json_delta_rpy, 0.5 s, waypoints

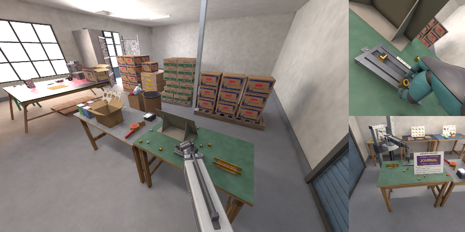R 624 -146 45, 0 0 -100, 69 -73 0, 15, tips 15 23 122, 15 71 123, 7 35 80, -8 31 77, -18 32 68. Base. Camera 41 146 786, 83 -23 -51, -27 -96 0

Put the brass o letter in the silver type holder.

{"arm": {"position": {"x": -0.2, "y": -0.2, "z": 0.1}, "grip": 0.05, "thumb": {"thumb_x": 0.0, "thumb_y": 6.2, "thumb_z": 0.0}, "index": {"index_x": 1.0, "index_y": -7.9, "index_z": -1.0}, "middle": {"middle_x": -1.0, "middle_y": 1.4, "middle_z": 6.5}, "ring": {"ring_x": 0.0, "ring_y": -0.2, "ring_z": 0.9}, "little": {"little_x": 0.1, "little_y": 0.4, "little_z": 1.4}}, "base": {"forward": 0.1, "left": 0.2, "turn_left": 0.0}}
